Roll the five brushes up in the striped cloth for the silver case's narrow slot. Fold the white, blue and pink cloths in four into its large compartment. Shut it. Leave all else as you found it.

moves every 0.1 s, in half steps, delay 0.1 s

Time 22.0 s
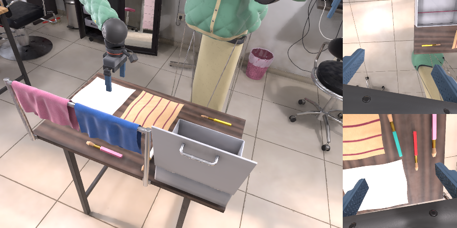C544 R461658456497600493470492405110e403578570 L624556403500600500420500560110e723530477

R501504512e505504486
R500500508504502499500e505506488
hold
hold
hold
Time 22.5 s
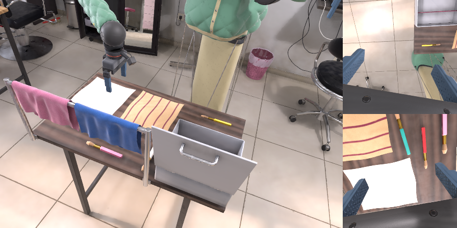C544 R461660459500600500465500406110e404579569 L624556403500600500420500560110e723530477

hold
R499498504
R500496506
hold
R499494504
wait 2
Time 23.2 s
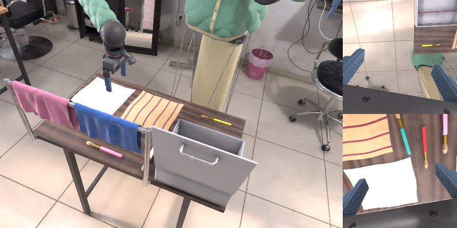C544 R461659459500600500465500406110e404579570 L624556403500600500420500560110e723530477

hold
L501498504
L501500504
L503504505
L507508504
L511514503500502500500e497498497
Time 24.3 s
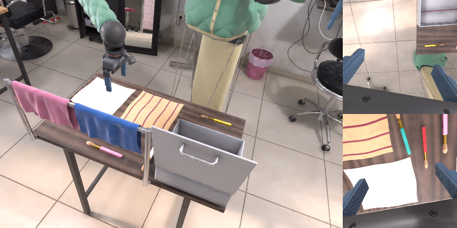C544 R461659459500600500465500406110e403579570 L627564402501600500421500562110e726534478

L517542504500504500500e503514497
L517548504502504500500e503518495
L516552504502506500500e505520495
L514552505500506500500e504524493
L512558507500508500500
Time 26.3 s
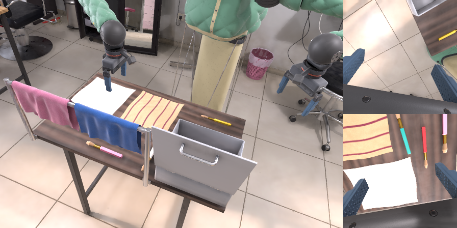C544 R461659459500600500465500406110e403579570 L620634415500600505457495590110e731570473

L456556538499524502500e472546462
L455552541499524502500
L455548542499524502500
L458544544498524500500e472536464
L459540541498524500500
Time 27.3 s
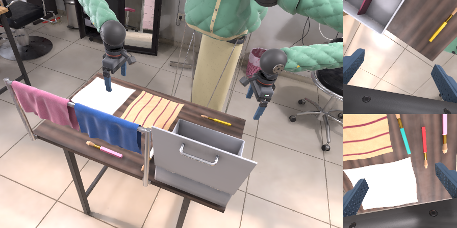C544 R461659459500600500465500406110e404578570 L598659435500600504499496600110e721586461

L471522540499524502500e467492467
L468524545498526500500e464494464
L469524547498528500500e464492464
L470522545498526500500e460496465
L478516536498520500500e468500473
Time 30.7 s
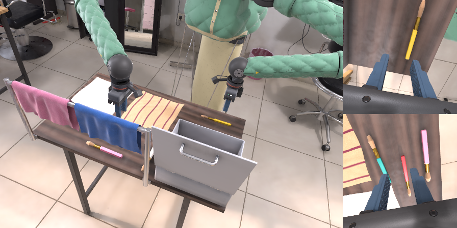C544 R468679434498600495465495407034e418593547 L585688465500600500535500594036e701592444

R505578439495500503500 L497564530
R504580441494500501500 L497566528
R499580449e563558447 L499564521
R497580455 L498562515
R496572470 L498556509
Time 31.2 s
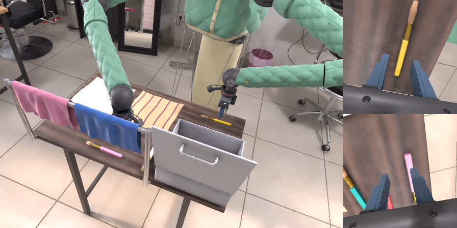C544 R470703416497600491465490407034e431606534 L584708473500600500535500594036e693599440

R497562486 L499544504
R495548495 L501532504
R498534499 L501522504
R500516502 L501510504
hold
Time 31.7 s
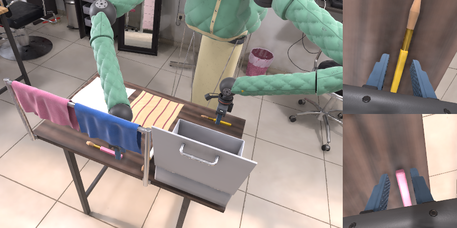C544 R469718411497599490465490407034e439616530 L584719474500600500535500594036e689605439

L500498502
hold
L499498502
R499500502 L499502502
R496504501 L499504504e486500493
L501502504
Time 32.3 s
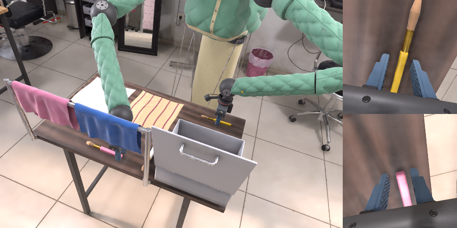C544 R469720411497599490465489407034e439617530 L584721474500600500535500594036e689606439

hold
hold
hold
R501496504500500500495 L500498502498500499495
hold
L499498502500500500495
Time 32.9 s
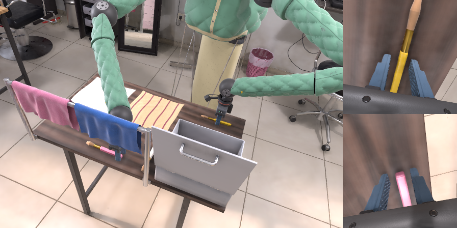C544 R469721411497599490465490407034e440617530 L584721474500600499535500594031e688605438

R499496502500500500495
L499496502500500500495
R500496502498500500495
L501496504500500500495
R499496504500500500495 L501498504
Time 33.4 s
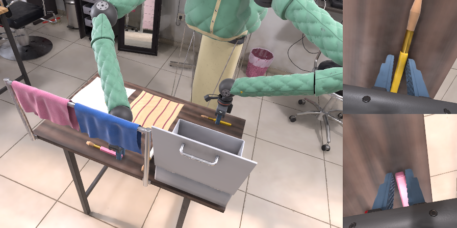C544 R469721411497599490465489407019e440617530 L584721474500600500535500594016e688605438

L500498502500500500495
R500496502500500500495
L499498502500500500497
hold
L500498502498500500497
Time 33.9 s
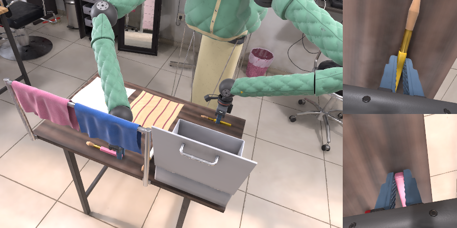C544 R469721411497599490465489407014e440617530 L584721474500600500535500594011e688605438

hold
hold
hold
R499490504 L495478503
R501482504 L486460503
R501474506e508492490 L479452505
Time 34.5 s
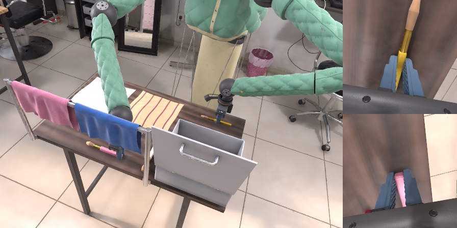C544 R469720411497599490465489407014e439617530 L584720474500600499535501594011e688605438

R504470507 L471456507
R502466508 L456468507
R505468511 L442484509
R503470514 L425492513e414516464
R503476514502500500500 L417494515e404516463
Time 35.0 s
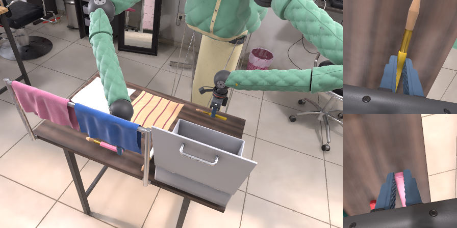C544 R470714412497599490465489407014e436612531 L576711475500600499535501594011e681605434

R504480517504500499500 L406492518
R507482521504500499500 L400492521
R508480525504500499500 L394492523
R511482526503500497500 L394494523e381520479
R512484530503500497500 L392496521
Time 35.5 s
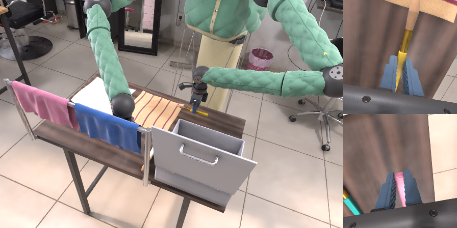C544 R471709416497600492465492407014e433609533 L549710479500600499535501594011e654611426

R510484532504500499500 L390496522
R513484534504500499500e498496500 L394496523
R515486535504500499500e497496503 L398496522
R514488538504500499500e495500505 L404498520
R515492542506500499500e494508510 L410502521
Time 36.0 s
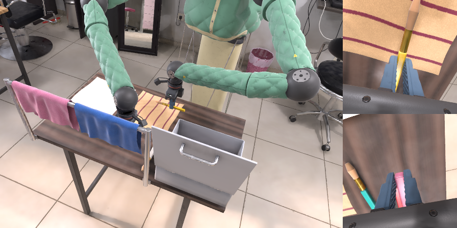C544 R475705424499600495465495407014e429606537 L521710483500600499535501594011e624616424

R514492538e496506507 L422514518
R513494536503500497500e496506507 L430528518
R510494531 L453534512
R511496528502500500500 L475536508
R510496522 L493532504
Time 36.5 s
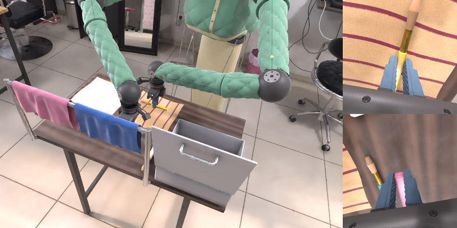C544 R477704432500600498464499407014e425605541 L502714487501600499535500594011e604621427

R508496515502500500500 L499524502
R502496510 L500514502
hold
hold
hold
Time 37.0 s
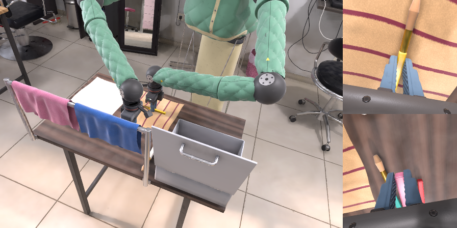C544 R479704436500600500464500407014e424605542 L500721488500600499535501594011e603625428

hold
hold
hold
L500498502
hold
hold
L500498502500500500511
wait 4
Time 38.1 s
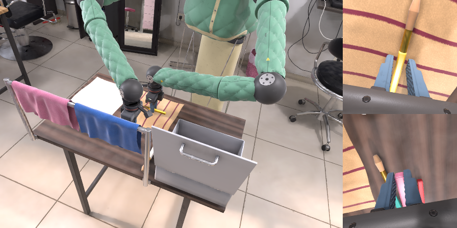C544 R479704436500600500464500407014e424605542 L500721487500600499535501594022e603625428

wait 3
R502496508 L500484502
R505496513 L500468502e495484495
R506496517 L501456504e496478493
R509498520 L502452501502500500500e502476491
R510498524 L510452499502492500500
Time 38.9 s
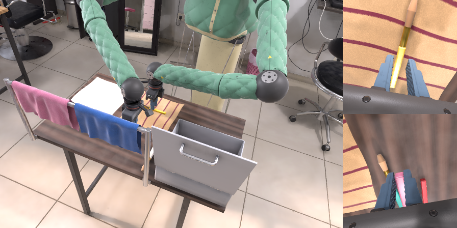C544 R480704439500600500464500407014e423605543 L501715488500600499535501594022e603622427

R513498526 L519452495500484500500
R515496527 L533452485500480500500
R518496530 L552448476500476500500
R521496532 L571450470500474500500
R521498534e500502502 L583452462500472500500e596470488
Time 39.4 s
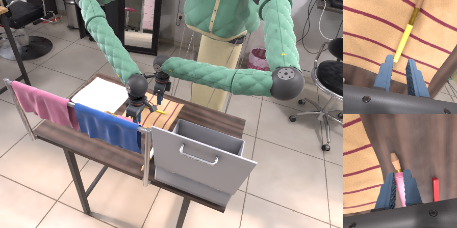C544 R484704445500600499464500407014e421605546 L509702483500600500519500598022e613616424

R521498534 L592458458500472500500e606468494
R523496533 L592460456500472498500e609468497
R522496531 L586464457500472498500e604470502
R522498531 L576466460500472498500
R522498531 L565470465500470500500
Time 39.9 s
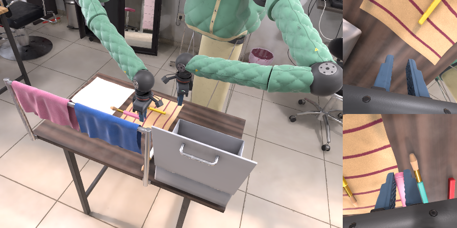C544 R490704453500600499464500407014e419604548 L533692472500600500493500600022e642607423

R522498529 L552474470500470500500
R524498529 L544476472500470498500
R528498528 L540476471500470498500
R530498527 L538476470500470500500
R531500525 L536476470500468500500
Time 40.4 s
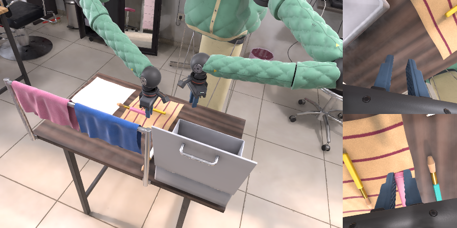C544 R497704460500600500464500407014e418605550 L546686463500600500466500594022e662603426

R534500526 L534478471500468500500e540482510
R533500525 L529480470500470500500
R533502525e513504484 L525482467500470500500
R533502523e514508484 L521484468500470498500
R530500521e513510486 L513486470500468498500
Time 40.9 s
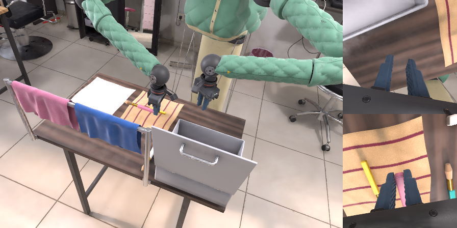C544 R505705466500600500464500407014e419606549 L554681454500600500441499581022e674598430

R530502521 L505490472500468500500
R528502520 L499492471500470500500
R525504518 L495494472500472500500
R523504517 L488496470498472500500
R520506515 L486498469498474500500
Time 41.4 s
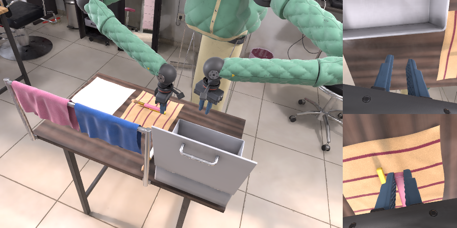C544 R513707471500600500464500407014e421608547 L555679446500600501421500561022e677597431

R516510514 L485498467500476500500
R514514513 L485496467500478500500
R513516509 L486496470500482500500
R511516510 L486496470500484500500
R508514508 L490496476498486500500
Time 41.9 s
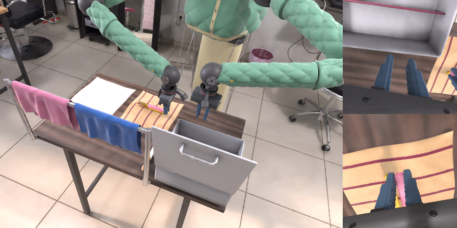C544 R517711474500600500464500407014e423612546 L551680437500600501410500544022e675598430

R508510506 L491496480498488500500e480498493
R506508507 L494496483500490500500
R503506505 L495496487500492500500
hold
hold
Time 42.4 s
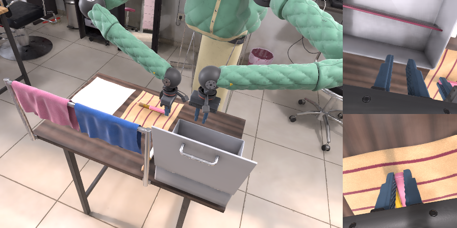C544 R518714475500600500464500407014e424614546 L549679431500600500406500535022e673597430

hold
R501498504
hold
hold
L499496504
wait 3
R501512504
R501524506
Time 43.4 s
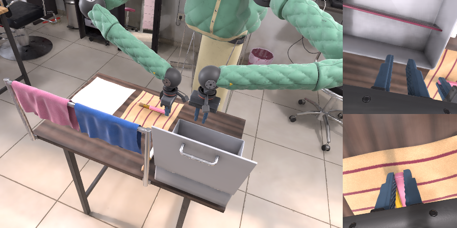C544 R518714475500600500464500407014e424614546 L549679431500600500406500535022e673597429

R502528508 L499498502
R502522508e511512493
R502512508e510506491
Re507504494
hold
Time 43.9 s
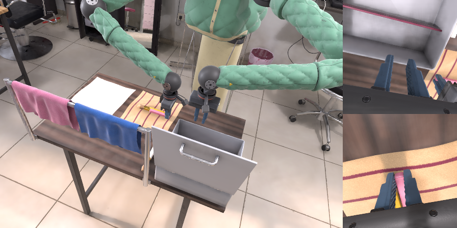C544 R519720476500600500464500407014e425617546 L549679431500600500406500535022e673597429

hold
hold
hold
R498496500
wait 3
R500498502500500502510
R500498502500500502509
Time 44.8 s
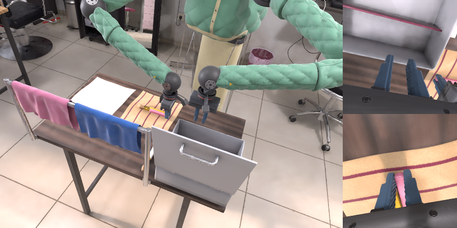C544 R519720476500600500464500407014e425617546 L549680431500600500406500535022e673597429

hold
hold
hold
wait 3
R499480502 L489496497500500500514
R499462502 L475496492
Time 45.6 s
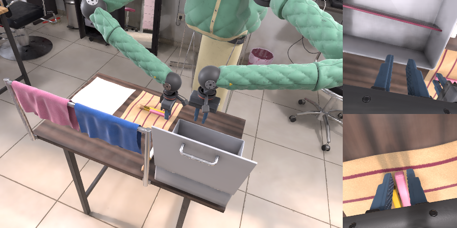C544 R519720476500600500464500407023e425617545 L549680431500600500406500535022e673597429

R495454503 L461498491
R491454504500498498500 L450500492500498498500
R470460505 L440504499498496499500
R450466507500498500500 L433504503
R423472507 L428506510498498499500
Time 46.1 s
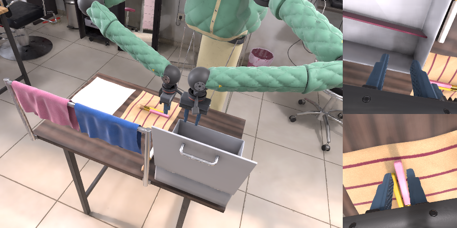C544 R516710476500600500465500406023e421611548 L538680429500600500406500534036e662599426

R409476507500498500500e462470545 L427504514499498496500e413514483
R401480501500496500500 L427506521499498496500e407510484
R401484494 L429506520497498497500
R414490487500498500500 L439512520497498497500
R424492476500498500500 L445518520497500495500
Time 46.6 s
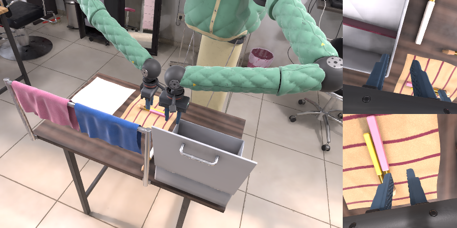C544 R493705476500600500467500405023e411603560 L519683432503600499405504532036e641602422

R434498459500496500500 L455534518496500493500
R436500444500496500500e510502483 L463552518496500493500
R438502433500496500500e517504471 L478562512
R441504430499496502500e520506466 L489562507499498496500
R456506441499496502500e522512465 L499560504
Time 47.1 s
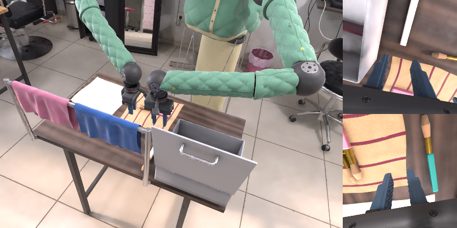C544 R476705465501600500470501405023e410601561 L508692436509600497406509532036e625609422

R470508456e521516470 L499554504498500500500
R482516471500498500500 L499546502
R492526485 L499538502
R496526493498500500500 L501528504
R497522497 L500520502
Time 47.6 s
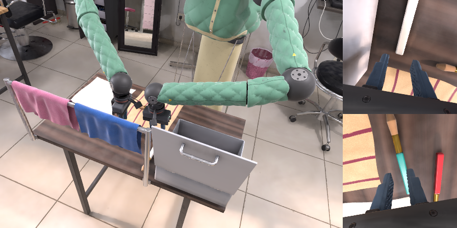C544 R467709452500600501473501404023e414604556 L507707436510599496406511531036e622616424

R498514500
hold
L501496504
hold
R500500502500500500509 L500500502
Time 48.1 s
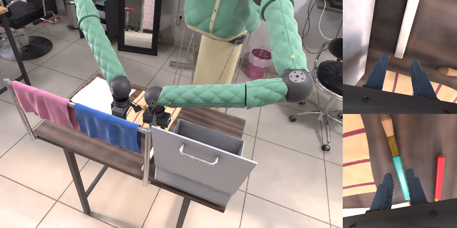C544 R466713451500600500473500404023e415606555 L508711436510599496406510531036e622617424

R500512502 L502516501e484506502
R500526502 L502534501
R500532502 L502538501
R499528502 L502534501
R499516504 L502520501
